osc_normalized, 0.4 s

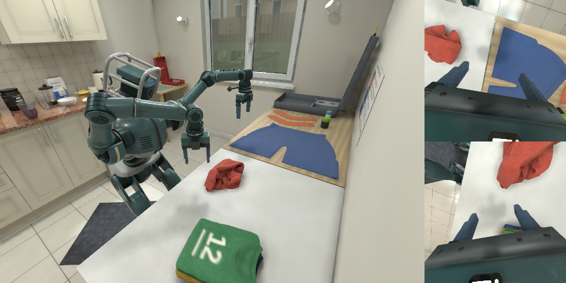R 443 -43 999, 0 0 -100, 79 62 0, 79. L 434 396 1062, 0 0 -100, 0 100 0, 110. Base. Camera 886 -539 1460, -51 70 -49, 82 57 -3

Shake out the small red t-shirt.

[0.061, 0.091, -0.216, 0.010, -0.001, -0.400, -0.32, 0.000, 0.000, 0.000, 0.000, 0.000, 0.000, -1.00, 0.000, 0.000, 0.000]
